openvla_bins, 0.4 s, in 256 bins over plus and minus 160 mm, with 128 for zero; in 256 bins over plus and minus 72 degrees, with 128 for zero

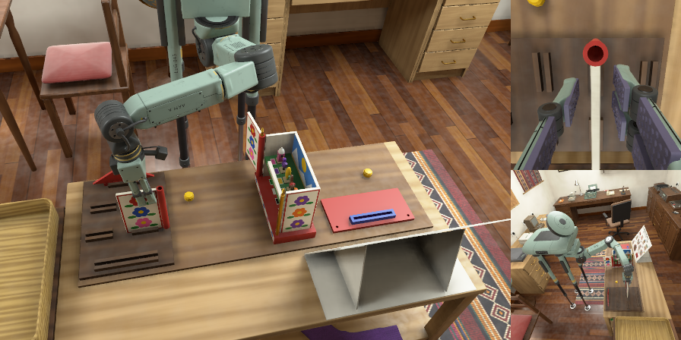R -278 57 1105, 8 65 75, 21 73 -65, 32. Base. Camera 1782, 5 -68 -74

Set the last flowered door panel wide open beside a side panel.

127 147 148 128 128 128 67 128 128 128
